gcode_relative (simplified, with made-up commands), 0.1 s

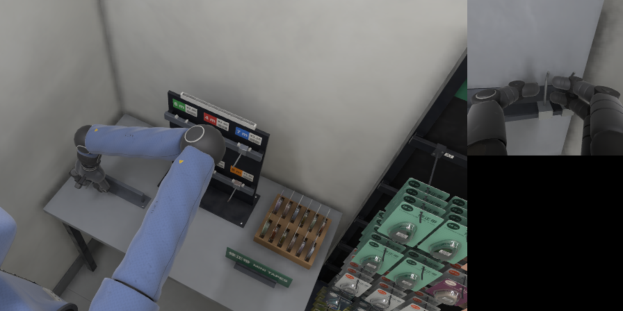R 609 277 43, 4 22 -98, -2 98 22, 19, tips 0 -21 159, 15 20 160, -15 20 161. Base. Camera 31 -493 1533, 53 20 -82, 45 -89 8

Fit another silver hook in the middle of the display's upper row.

G91 G1 X0.0 Y0.0 Z0.0 A0.0 B0.0 C0.0 S12.8
M100 (thumb) 0.0 3.9 0.0
M100 (index) 0.0 -5.1 0.1
M100 (middle) 0.0 -5.1 0.1
